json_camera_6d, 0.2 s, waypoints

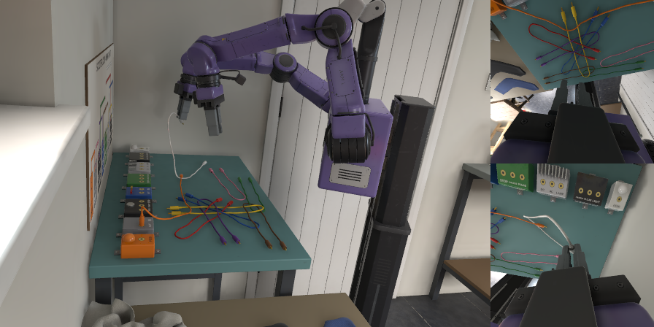R -236 -178 1516, -24 95 21, -57 -31 76, 10. L -84 -93 1137, 11 95 28, 23 -30 93, 20. Base. Camera 1349, 11 -95 -31
{"right": {"position": [-0.236, -0.178, 1.516], "rotation": [-0.783, -0.057, -0.619, -0.575, -0.313, 0.756], "gripper": 0.010}, "left": {"position": [-0.084, -0.093, 1.137], "rotation": [-0.967, 0.040, 0.250, 0.227, -0.301, 0.926], "gripper": 0.020}, "base": [0.000, 0.000, 0.000]}

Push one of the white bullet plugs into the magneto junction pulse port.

{"right": {"position": [-0.291, -0.166, 1.509], "rotation": [-0.774, -0.316, -0.548, -0.455, -0.325, 0.829], "gripper": 0.000}, "left": {"position": [-0.084, -0.093, 1.137], "rotation": [-0.967, 0.041, 0.250, 0.227, -0.302, 0.926], "gripper": 0.020}, "base": [0.000, 0.000, 0.000]}
